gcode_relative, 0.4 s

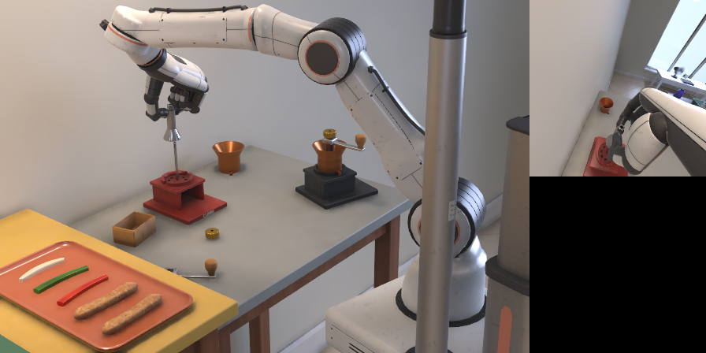R 718 177 215, 31 1 -95, 4 -100 1, 2, tips 25 51 154, 25 85 156, 9 64 89, -14 61 80, -31 59 72. Camera -890 1081 866, 74 -53 -40, -59 -80 -3

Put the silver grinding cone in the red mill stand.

G91 G1 X1.3 Y-3.3 Z-17.2 A-0.7 B0.4 C0.0 S0.3
